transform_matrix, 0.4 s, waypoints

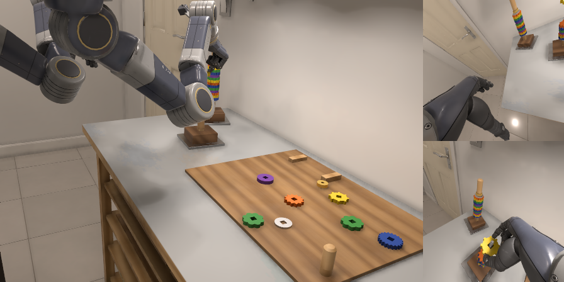R 641 -206 247, 11 36 -93, 95 -32 -1, 28, tips 16 17 124, 14 75 125, 6 45 63, -10 43 56, -22 42 51. L 489 163 240, 0 0 -100, -100 0 0, 96, tips 15 12 123, 21 -106 124, 4 -106 125, -13 -107 122, -28 -104 102. Base. Camera -504 -727 501, 86 36 -37, 40 -91 5
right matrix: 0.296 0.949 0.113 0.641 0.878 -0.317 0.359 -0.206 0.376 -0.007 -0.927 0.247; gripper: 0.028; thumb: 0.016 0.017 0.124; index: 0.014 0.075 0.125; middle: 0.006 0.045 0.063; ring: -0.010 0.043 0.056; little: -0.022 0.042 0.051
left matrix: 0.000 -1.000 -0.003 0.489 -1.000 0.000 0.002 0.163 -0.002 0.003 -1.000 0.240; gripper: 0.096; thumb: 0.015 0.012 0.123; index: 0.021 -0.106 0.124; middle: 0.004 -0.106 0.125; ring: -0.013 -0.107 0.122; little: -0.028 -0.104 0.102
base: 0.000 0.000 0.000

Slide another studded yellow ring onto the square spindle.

right matrix: 0.297 0.948 0.113 0.641 0.878 -0.317 0.359 -0.206 0.376 -0.007 -0.927 0.194; gripper: 0.013; thumb: 0.016 0.032 0.122; index: 0.016 0.059 0.122; little: -0.021 0.041 0.052
left matrix: 0.000 -1.000 -0.002 0.489 -1.000 0.000 0.001 0.163 -0.001 0.002 -1.000 0.240
